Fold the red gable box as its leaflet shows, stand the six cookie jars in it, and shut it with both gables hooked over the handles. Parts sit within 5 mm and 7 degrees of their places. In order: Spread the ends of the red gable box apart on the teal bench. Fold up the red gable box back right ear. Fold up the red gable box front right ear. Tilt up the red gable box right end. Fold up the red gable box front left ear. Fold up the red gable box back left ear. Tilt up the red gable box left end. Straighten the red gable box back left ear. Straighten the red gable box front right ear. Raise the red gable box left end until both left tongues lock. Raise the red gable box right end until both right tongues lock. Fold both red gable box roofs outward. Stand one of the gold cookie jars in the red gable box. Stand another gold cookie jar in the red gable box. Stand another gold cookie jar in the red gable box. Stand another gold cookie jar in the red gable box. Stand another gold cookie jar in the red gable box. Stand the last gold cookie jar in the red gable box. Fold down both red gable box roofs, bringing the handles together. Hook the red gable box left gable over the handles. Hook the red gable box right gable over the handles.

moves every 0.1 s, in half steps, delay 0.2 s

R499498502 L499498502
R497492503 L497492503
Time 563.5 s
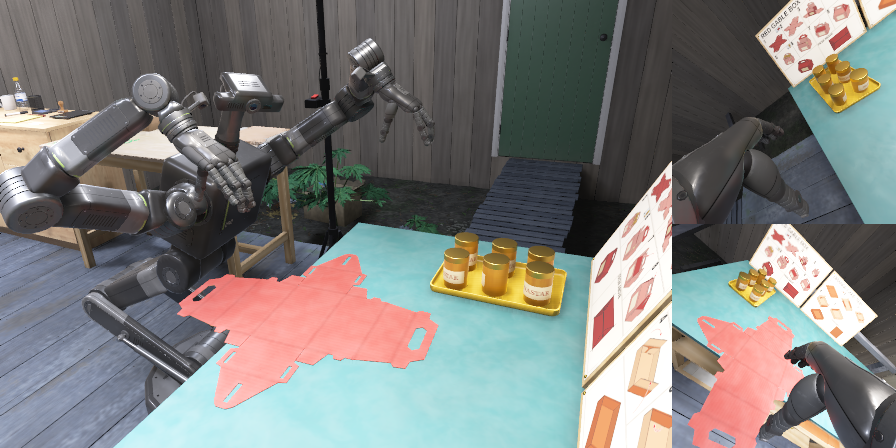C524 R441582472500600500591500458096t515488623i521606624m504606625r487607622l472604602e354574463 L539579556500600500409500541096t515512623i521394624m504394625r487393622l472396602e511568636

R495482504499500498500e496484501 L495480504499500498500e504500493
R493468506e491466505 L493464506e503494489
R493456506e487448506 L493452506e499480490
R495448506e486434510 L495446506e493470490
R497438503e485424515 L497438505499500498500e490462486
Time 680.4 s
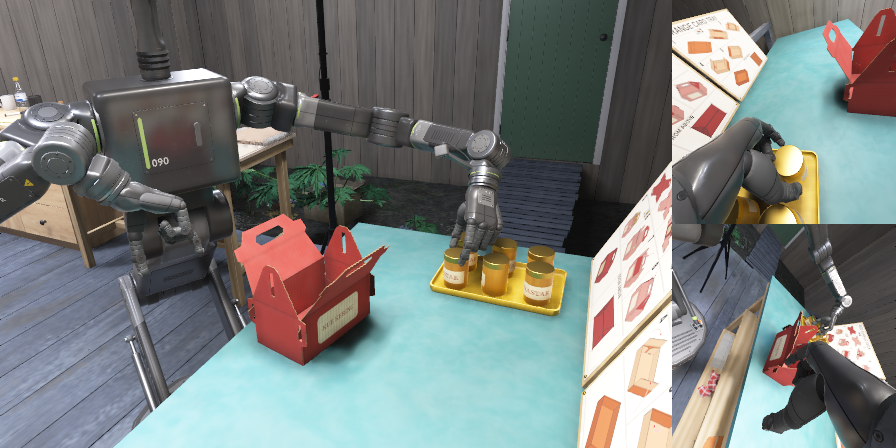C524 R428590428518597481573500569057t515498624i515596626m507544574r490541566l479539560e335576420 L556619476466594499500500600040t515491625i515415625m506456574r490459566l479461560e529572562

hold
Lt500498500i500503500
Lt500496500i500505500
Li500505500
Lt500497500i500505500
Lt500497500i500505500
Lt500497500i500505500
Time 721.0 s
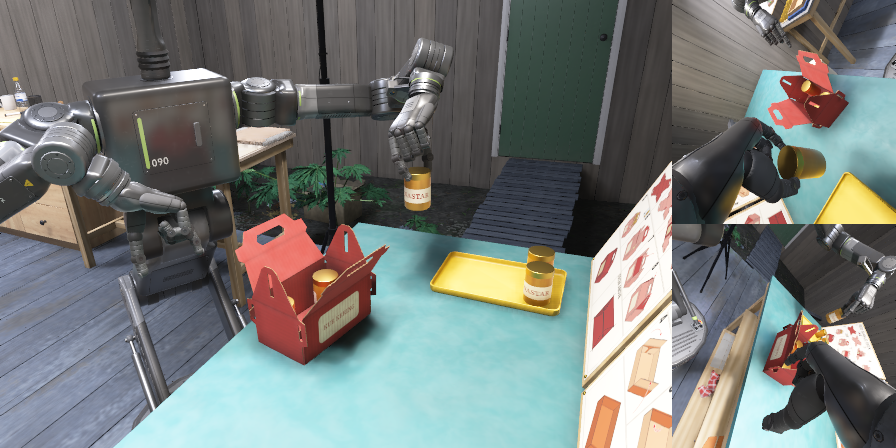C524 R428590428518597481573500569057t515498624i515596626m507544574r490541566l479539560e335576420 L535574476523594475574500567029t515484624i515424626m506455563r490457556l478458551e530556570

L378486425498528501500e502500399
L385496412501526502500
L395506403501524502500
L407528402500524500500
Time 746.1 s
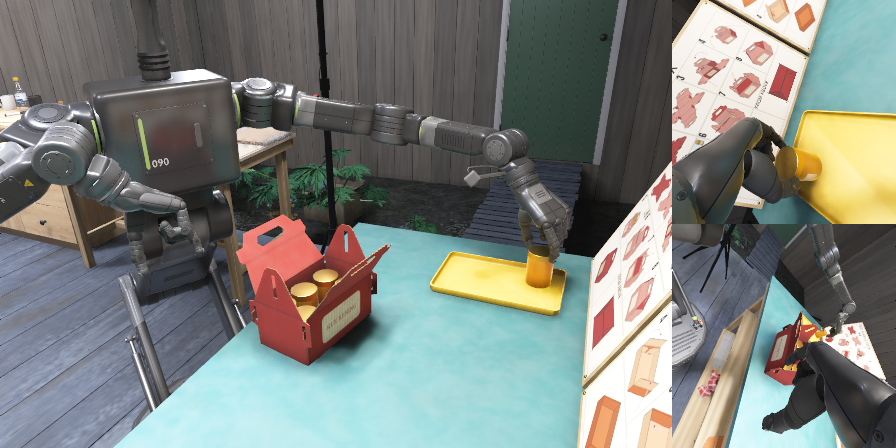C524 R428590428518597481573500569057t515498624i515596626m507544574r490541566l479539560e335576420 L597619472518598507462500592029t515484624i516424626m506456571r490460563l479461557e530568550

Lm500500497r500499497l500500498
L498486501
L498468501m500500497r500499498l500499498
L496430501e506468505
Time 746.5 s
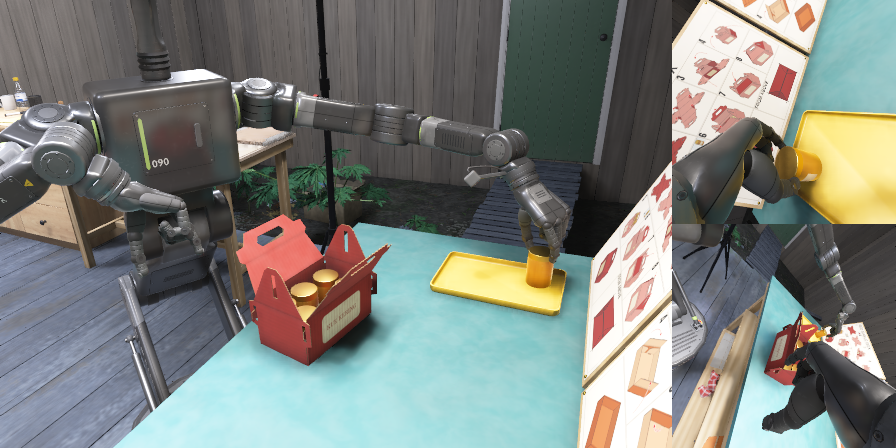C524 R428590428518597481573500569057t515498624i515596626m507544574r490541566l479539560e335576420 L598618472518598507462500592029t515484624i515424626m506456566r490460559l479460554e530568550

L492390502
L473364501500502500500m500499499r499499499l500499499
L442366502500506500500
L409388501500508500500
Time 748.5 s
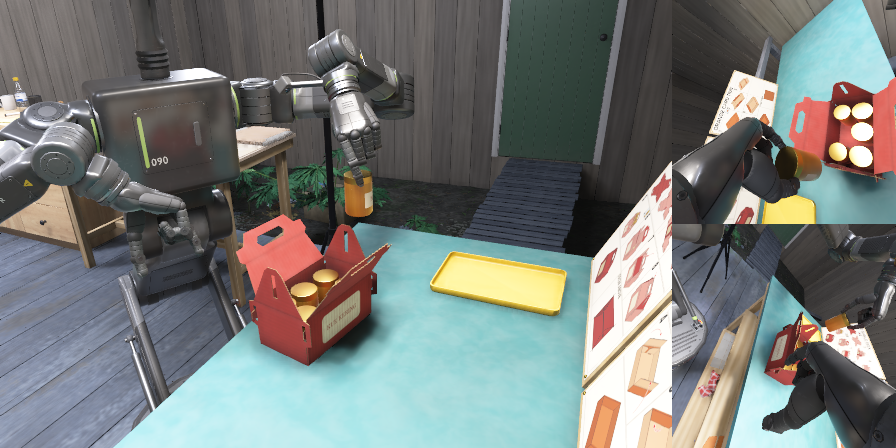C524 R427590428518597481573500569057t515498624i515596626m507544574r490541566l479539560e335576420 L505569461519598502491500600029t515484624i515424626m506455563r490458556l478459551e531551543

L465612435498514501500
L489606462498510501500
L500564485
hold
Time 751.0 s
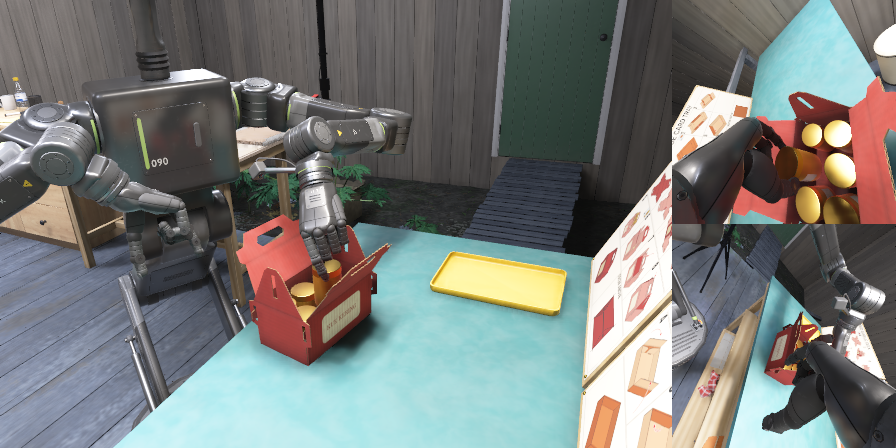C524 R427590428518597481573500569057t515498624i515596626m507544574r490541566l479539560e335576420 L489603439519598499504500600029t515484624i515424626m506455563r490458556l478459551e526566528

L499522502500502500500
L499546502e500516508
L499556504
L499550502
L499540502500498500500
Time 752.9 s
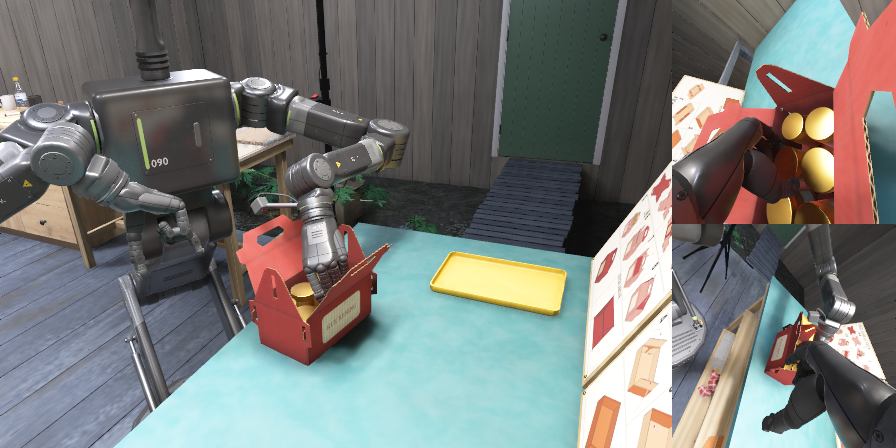C524 R427590428518597481573500569060t515496624i515598626m507544574r490541566l479539560e335576420 L489619439519598499501501600030t514485624i515424626m506455563r490458556l478459551e525574529

Lt500502500i500498500
L501496502t500503500i500497500
L501486502i500497500
R502498506 L501468502t500501500i500497500m500501504r500500503l500500502
R509506518494498500500 L501424502500504500500m500502507r500501504l500501503
R521514536487496498500 L501384502500508500500m500502507r500503504l501502506
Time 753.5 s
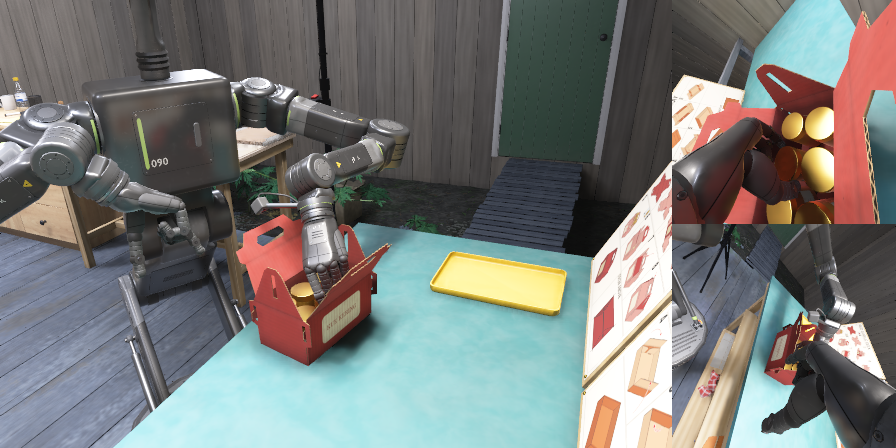C524 R427590428518597481573500569062t515495624i515599626m507544574r490541566l479539560e335576420 L489619439519598499501500600035t514488624i515420626m506455563r490458556l478459551e525574530

R528518546482494497500 L504356501500508500500t501499500m500500506r500503504e511424488
R529520550480494497500 L513356501502510499500m500499504r500502503l501501504
R530520547480494497500 L544372496505528496500m500499503r500500502l500500502
R532520547482494497500 L574396491509548495500r500500502l500500502
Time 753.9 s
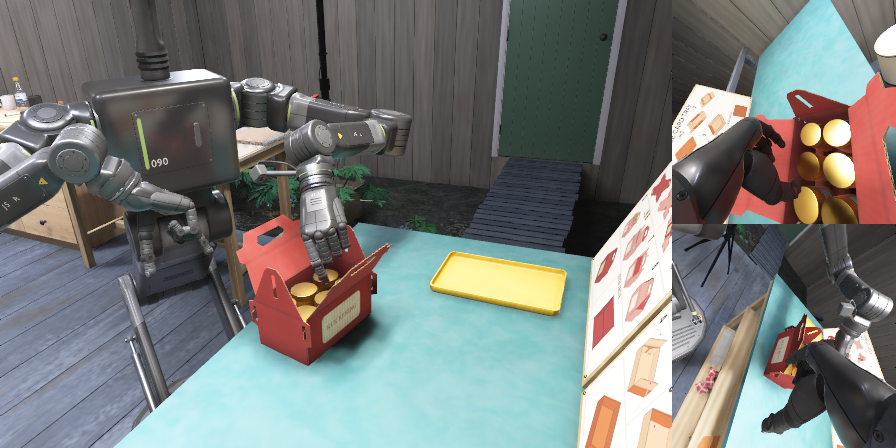C524 R430593433519595475571504570062t515495624i515599626m507544574r490541566l479539560e337578420 L490601439519598499504501600035t515488624i515418626m506457571r490460561l479461557e526565528

R534518546487494498500 L605430489513564494500r500500502
R536516546489496497500 L615460488513572494500
R536514544491496498500 L616504490514572498500r500499501
R537514541 L605540490516564504500r500499501
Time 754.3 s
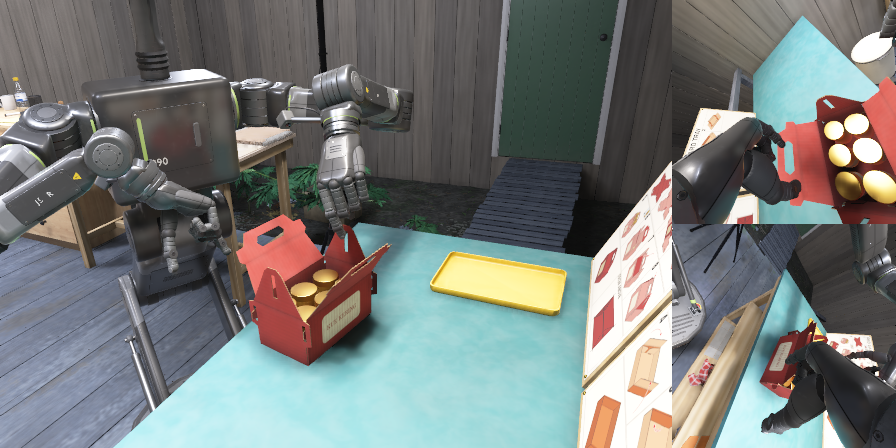C524 R437597441522591466569511572062t515495624i515599626m507544574r490541566l479539560e345580419 L502580437521598499530495595035t515488624i515418626m506456574r490461564l479461559e528555529

R536512540 L578584496517542510500r500499501
R536510538 L548608499517520514500
R524504526 L519586501511506509500
R510500514 L504538501
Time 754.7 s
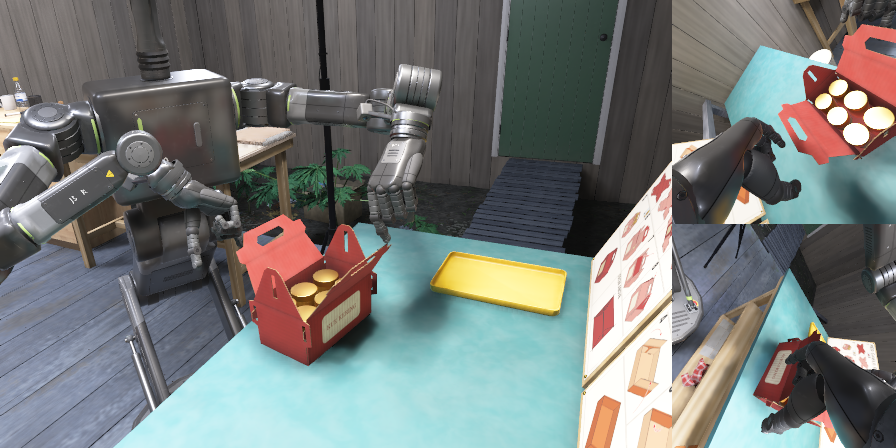C524 R443599448523590462567513573062t515495624i515599626m507544574r490541566l479539560e354582419 L520584436519598499563488577035t515488624i515418626m506456574r490460565l479461559e526556525

hold
hold
hold
hold
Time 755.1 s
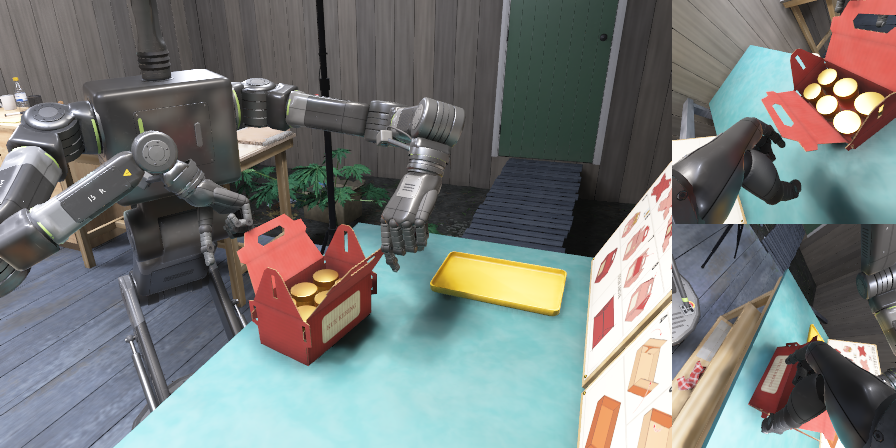C524 R448600452523590462568513573062t515495624i515599626m507544574r490541566l479539560e359583420 L525598436514599505568487572035t515488624i515418626m506456574r490460566l479461559e525561523

hold
hold
L496496501
hold
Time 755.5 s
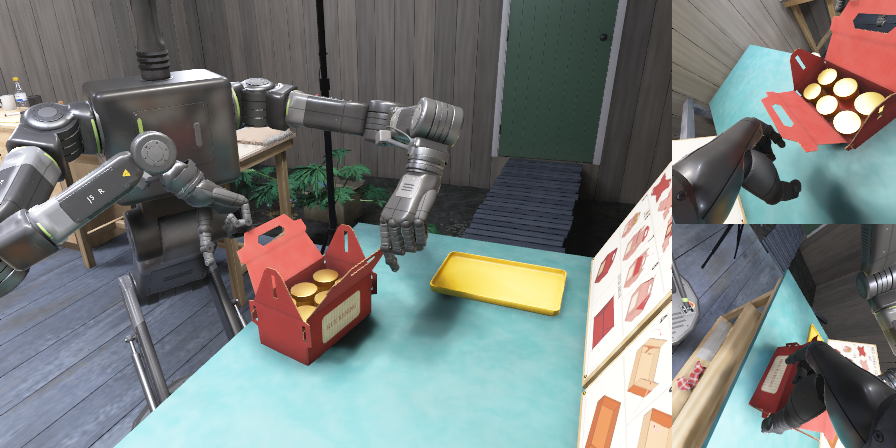C524 R447601452523590463567513573062t515495624i515599626m507544574r490541566l479539560e359583420 L525598436514599505568487573035t515488624i515418626m506456574r490460566l479461559e525561523

hold
L498498501
hold
R507498494 L486500510501500502500t500506500i500495500
R525496478503500503500 L465504525504498505500t500512500i500489500
R541494468506502505500 L449508540506498507500t500516500i500485500
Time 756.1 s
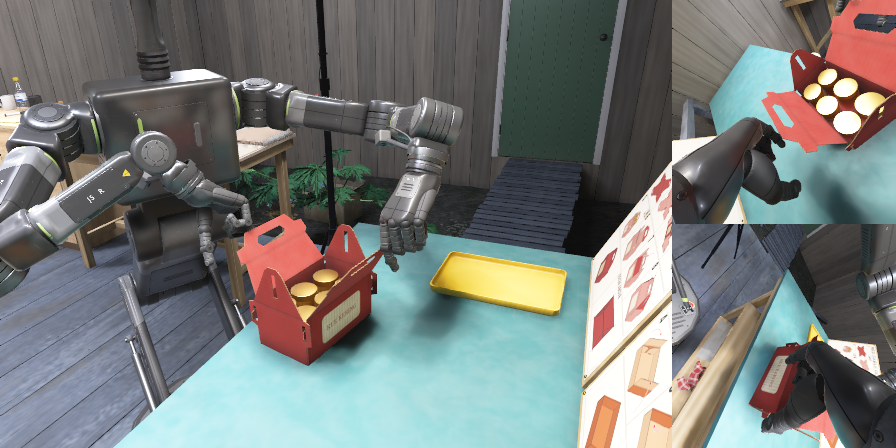C524 R447601452523590463567513573062t515495624i515599626m507544574r490541566l479539560e359583420 L524597436514599505568487573036t515488624i515418626m506456574r490460566l479461559e525561523

R549492461506502507500 L444510543509500508500i500488499e512506534
R547490461 L443504541509500508500
R543486463 L447492534511498509500
R538490466494500495500 L452488528512498511500i500499500
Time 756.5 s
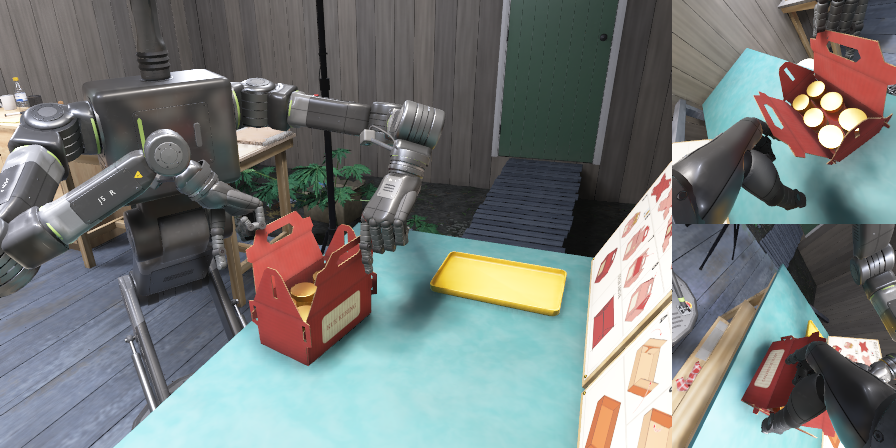C524 R455599446520592465568513573062t515495624i515599626m507544574r490541566l479539560e364582420 L515599443510599508568487572060t515504624i515402625m506456574r490460566l479461559e527563529

R535494471488498487500r500499501 L453490524512498513500
R530500475482498480500 L458498520510498512500
R522504483482496482500 L466502518509498510500
R517506487485498485500i500500499 L475506514506500507500
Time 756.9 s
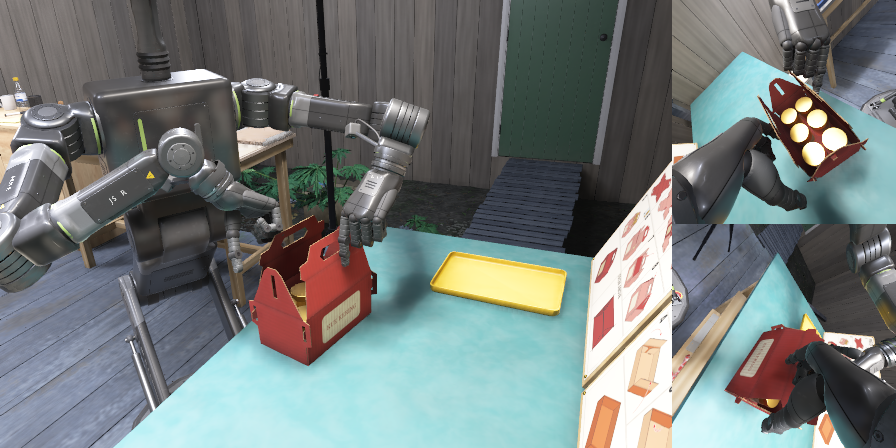C524 R463598440524589462568513573062t515495624i515599626m507544574r490540566l479539560e369580420 L506598448502599516568487573061t515505624i515401625m506456574r490460566l479461559e528563531

R514508490488498487500 L478506510506500507500i501500500
R512510490490498488500 L481508507506500505500
R509512489490498488500i499500499r500501500 L481508507506500505500
R509512489 L480512510506500505500
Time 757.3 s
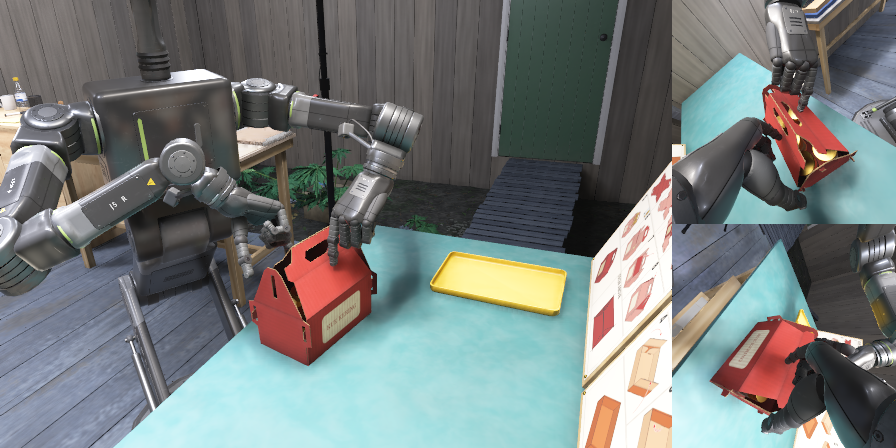C524 R467600437533583454567513573061t515495624i516598625m507544574r490540567l479539560e368582420 L501599450497598520568487573061t515505624i514402625m506456574r490460566l479461559e528564532

R511514488498502499500 L480514510506500507500i503499500
R515512487506504507500i498500500 L482514509506500507500
R519508486510504512500 L483512507509500508500i504498501
R517502487510504512500 L485508506508500506500
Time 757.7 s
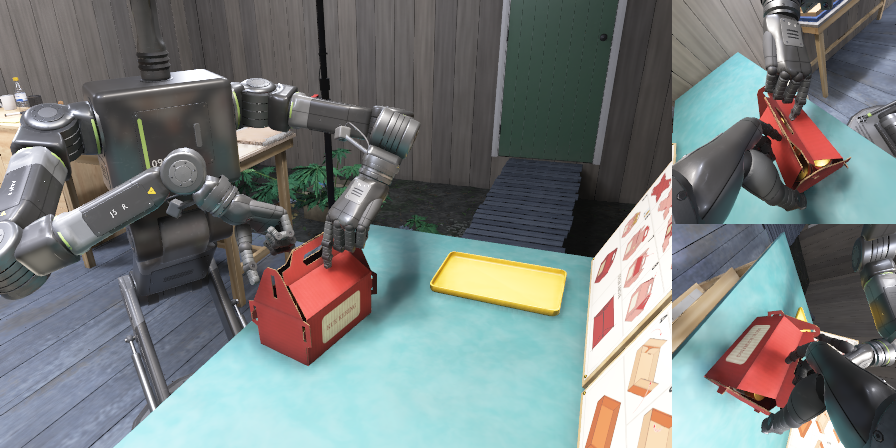C524 R469602435536580452567513573062t515495624i516599624m507544574r490540567l479539560e367584421 L498601452494597523567487573061t515505624i514402625m506456574r490460566l479461559e527566532

R512502490507502509500i498500501 L489504505
R506500492 L491500505
R503498495i497500500 Li502500500
Lt500496501i501500500
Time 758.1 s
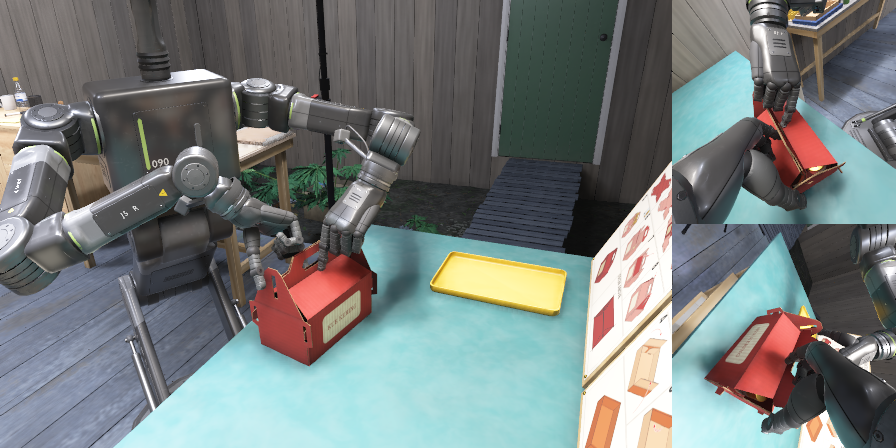C524 R472603433530585457567513573061t515495624i516598626m507544574r490540567l479539560e372583421 L497603453490596526567487573061t515505624i515401626m506456574r490460566l479461559e527567531

Rt500504501i498498500r500500499 Lt500492501i501505501m500500498r500500498l500500498
Rt500509501i498493501m500500498r500500497l500500498 Lt500488502i501509502m500500497r500500497l501500497
Rt500499500i498500500m499500500r500499500l500500499 Lt500490501m500500497r500500497
Rt500497499m500500501r500500501l500500501 Lt500493500m500500497r500500497l501499497
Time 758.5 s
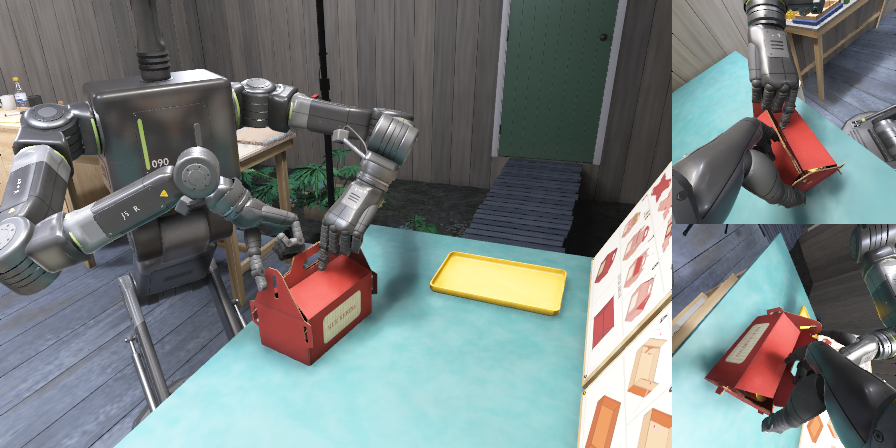C524 R472603433530585457567513573059t515497625i517598626m507544574r490540566l479539560e372583421 L496603453490596526567487573054t515500625i513405626m506456573r490460565l479461558e527567532

Ri497501499l500500501 Lm500500497r500500497
Lm500500497r500500497l500500498
Lt500501500i502500500m500500497r500500497l500500498
Ri496500499 Lt501501499i502499500m500500497
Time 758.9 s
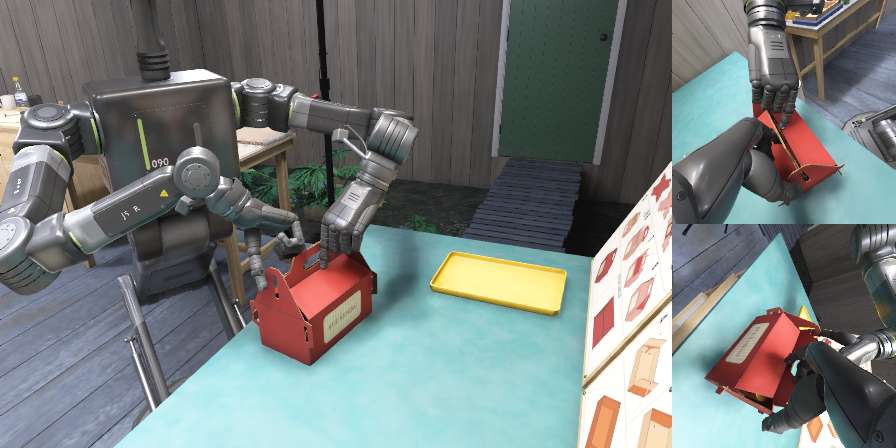C524 R472603433530585457567513573061t515496624i517599626m506544574r490540566l479539560e373583421 L496603453490596526567487573044t515492625i513409627m506456569r490460561l479460555e527567532

Lt502491500
Lt501490501
Ri495499500 Lt499490501
Lt499490500
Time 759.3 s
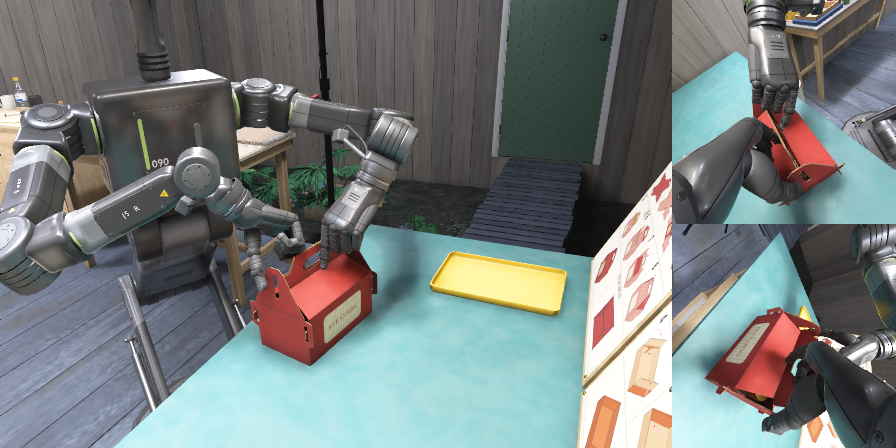C524 R472603433530585457567513573061t515496624i516599625m507544574r490540566l479539560e373583421 L496603453490596526567487573042t516489625i513409627m507456565r490460559l479460553e527567532

Lt499490500
Lt499490500
Li502501500
L494500502501502502500
Rr499500499
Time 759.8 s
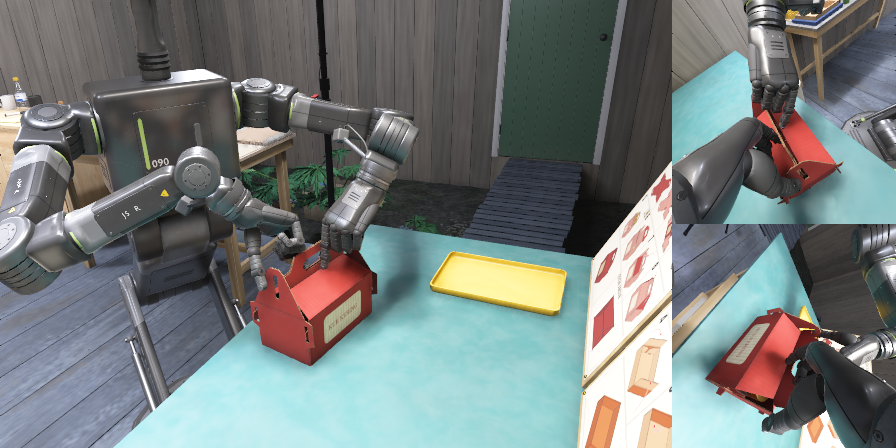C524 R472603433530585457567513573061t515496624i515598626m507544574r490540566l479539560e373583421 L496603453491596526567487573039t515486626i513407627m507456565r490460559l479460553e527567532

Lt499496500i502502501
Lt499497500
Lt498496500i502500500
Lt498495499
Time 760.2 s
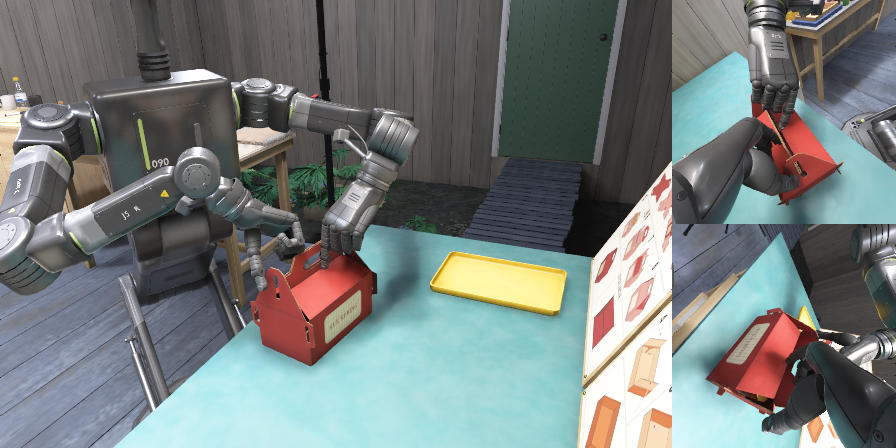C524 R472603433530585457567513573061t515496624i515599625m507544574r489540566l478539560e373583421 L496603453490596526567487573032t514480626i513409627m507456565r490460559l479460553e527567532

Rr501500500 Lt500490499i502504501
Lt500490499
hold
Ri496500499r500500501 Lt500494500i503503501
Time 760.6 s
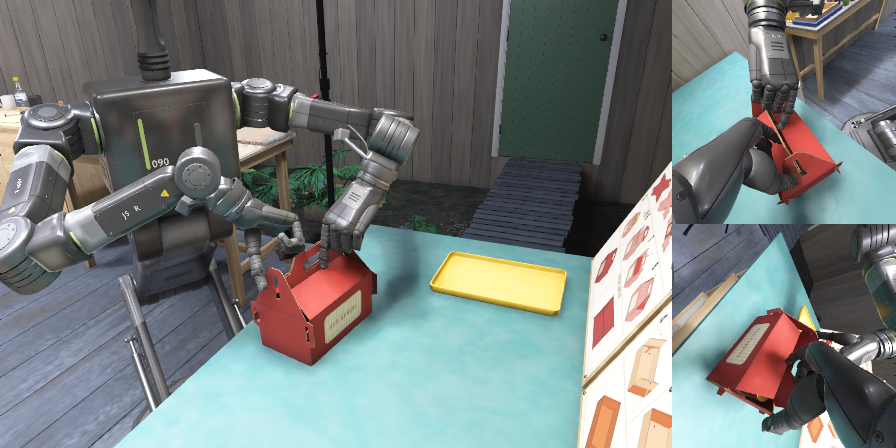C524 R472603433530585457567514573061t515496624i515598625m507544574r490540566l478539560e373583421 L496603453490596526567487573029t514477626i513408627m507456565r490460559l479460553e527567532

Lt500496500
Lt499496499i502502500
hold
hold
hold
